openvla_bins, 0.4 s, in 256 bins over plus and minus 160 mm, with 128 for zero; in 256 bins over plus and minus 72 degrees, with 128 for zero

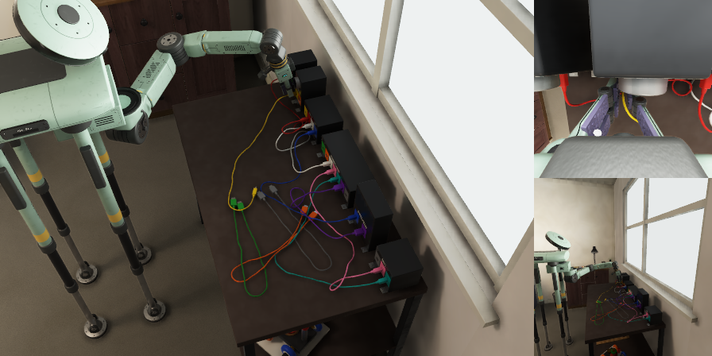R 83 -322 2099, 27 55 79, 29 73 -61, 11. Base. Camera 1483, -3 -64 -77

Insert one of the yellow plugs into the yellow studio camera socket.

128 128 128 128 128 128 45 128 128 128
